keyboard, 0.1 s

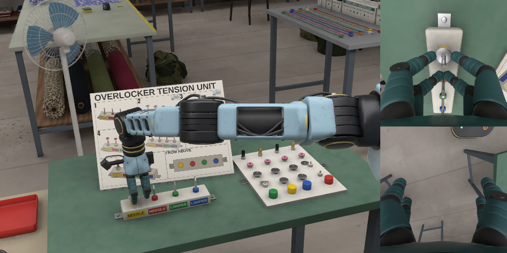R 829 490 1140, 0 100 0, -100 0 3, 112, tips 19 -66 131, 19 66 131, -19 66 131, -19 -66 131. L -179 710 1090, 1 100 0, -27 0 96, 21, tips 19 19 131, 19 -19 131, -19 -6 130, -19 7 130. Base. Camera 770, -2 42 91, 100 5 0

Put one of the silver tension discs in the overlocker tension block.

L> f1 x1 thumb 0 2 0 index 0 -3 0 middle 0 -2 0 ring 0 2 0
